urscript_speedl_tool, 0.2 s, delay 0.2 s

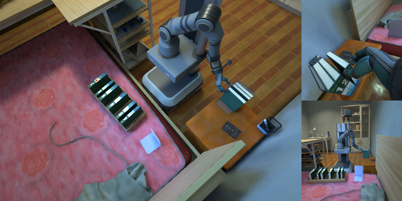R 417 870 447, 79 51 -34, -52 26 -81, 26, tips 13 20 104, 17 58 105, 3 59 106. Base. Camera 1135, -7 92 40, 100 8 0

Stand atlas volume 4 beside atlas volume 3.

speedl(in_tool([0.042, -0.024, -0.054, -0.02, 0.00, 0.01]), a=5)
rq_move(170)
set_thumb([0.000, 0.000, 0.000])
set_index([0.000, 0.006, 0.000])
set_middle([0.000, 0.000, 0.000])
set_base([0.000, 0.000, 0.00])
